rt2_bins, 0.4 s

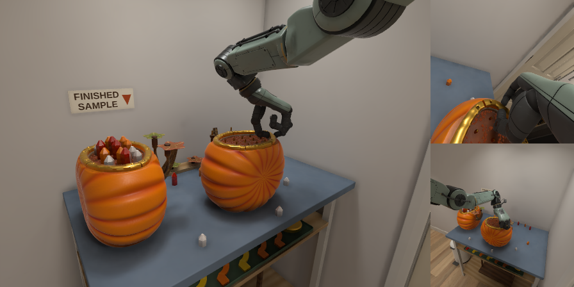R 625 -304 198, -6 -6 -100, -69 -72 8, 3, tips 23 39 128, 24 69 131, 8 54 76, -14 52 67. Base. Camera 272 337 414, 64 -70 -31, -73 -68 2

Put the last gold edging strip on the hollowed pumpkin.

0 128 128 126 128 128 128 247 127 121 130 127 134 130 128 128 128 128 128 128 128 128 128
